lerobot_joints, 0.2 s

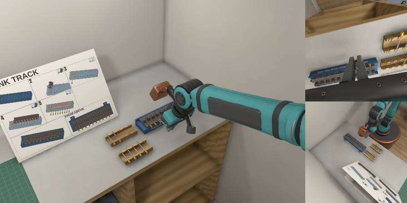R joints -19 -8 118 3 49 0, 598 192 61, 33 15 -93, -31 95 4, 7. Camera -109 496 824, 73 -24 -64, -32 -95 0
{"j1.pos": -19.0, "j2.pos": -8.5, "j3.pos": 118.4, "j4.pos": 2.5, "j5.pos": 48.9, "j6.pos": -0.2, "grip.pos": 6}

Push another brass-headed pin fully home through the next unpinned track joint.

{"j1.pos": -16.5, "j2.pos": -7.4, "j3.pos": 119.7, "j4.pos": 0.8, "j5.pos": 47.8, "j6.pos": -1.6, "grip.pos": 0}
